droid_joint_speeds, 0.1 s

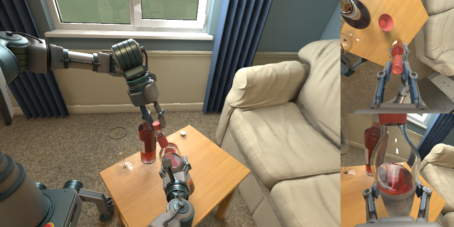R joints 70 28 -78 71 -35 40 -117, 594 28 651, 7 96 -27, 93 3 36, 72. L joints 85 27 -60 115 63 -103 145, 532 54 822, 34 -15 -93, 88 -31 37, 30. Torso joints 162. Camera 517 -371 1174, 10 80 -59, 99 -10 4

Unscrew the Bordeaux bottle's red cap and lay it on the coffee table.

[0.00, 0.09, 0.00, 0.27, -0.10, -0.28, -0.03, 0.35, -0.14, 0.22, -0.11, -0.34, -0.11, 0.38, -0.60, 1.00, -0.010]
